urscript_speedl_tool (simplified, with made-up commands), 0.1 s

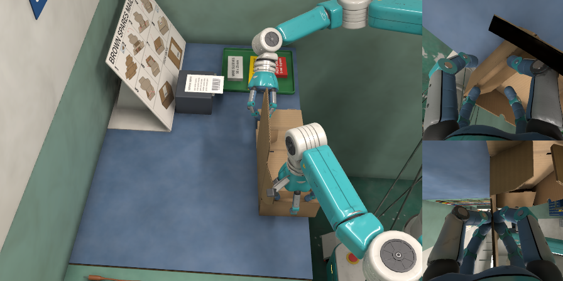R 137 929 852, -8 57 -81, 64 -59 -49, 3, tips 0 -8 117, 8 0 117, 0 8 117, -10 0 117. L 198 953 614, 0 100 1, -100 0 6, 58, tips 0 35 123, 35 0 123, 0 -37 123, -35 0 123. Base. Camera 1821, 0 77 64, 100 0 0

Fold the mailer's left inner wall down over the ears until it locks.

right: speedl(in_tool([0.000, 0.000, 0.000, -0.05, 0.05, 0.05]), a=5)
right: rq_move(255)
right: set_thumb([0.000, 0.000, 0.000])
right: set_index([0.000, 0.000, 0.000])
right: set_middle([0.000, 0.000, 0.000])
right: set_ring([0.000, 0.000, 0.000])
left: speedl(in_tool([-0.001, 0.000, 0.014, 0.00, 0.00, 0.00]), a=5)
left: rq_move(137)
left: set_thumb([0.000, 0.000, 0.000])
left: set_index([0.000, 0.000, 0.000])
left: set_middle([0.000, 0.000, 0.000])
left: set_ring([0.000, 0.000, 0.000])
set_base([0.000, 0.000, 0.00])
